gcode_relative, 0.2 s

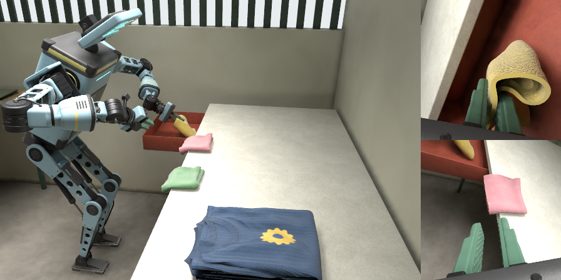R 456 -275 978, 39 75 -54, 81 0 58, 20. L 484 282 782, 87 -4 -49, -48 -19 -85, 10. Base. Camera 867 -1624 1540, -10 91 -41, 99 12 0

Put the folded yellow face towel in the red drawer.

T2 G91 G1 X-2.6 Y-11.1 Z-5.3 A3.6 B1.8 C-2.2 S0.3
